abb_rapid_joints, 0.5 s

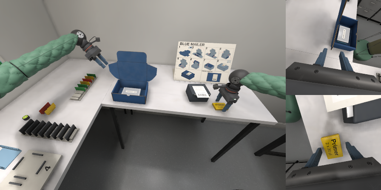R joints 66 86 -80 115 82 -77 -53, 589 -575 823, 0 0 -100, 99 -13 0, 77. L joints 79 38 -72 78 115 -84 -65, 898 150 992, -19 -59 -79, -97 25 4, 40. Torso joints 621. Base. Head -7 42. Camera 145 -14 1385, 73 -9 -68, -13 -99 0
T_ROB_R: MoveAbsJ [65.9,86.4,-80.0,115.1,82.4,-77.4,-53.1], vmax, fine, tool0;
T_ROB_R: g_MoveTo 77.3;
T_ROB_L: MoveAbsJ [79.1,38.0,-72.4,77.7,114.8,-84.4,-65.3], vmax, fine, tool0;
T_ROB_L: g_MoveTo 40.2;
Set_torso [620.6];
Set_base [0.0,0.0,0.0];
Set_head [-7.3,42.4];

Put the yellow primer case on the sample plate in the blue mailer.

T_ROB_R: MoveAbsJ [65.3,86.2,-80.3,114.8,81.9,-76.6,-53.1], vmax, fine, tool0;
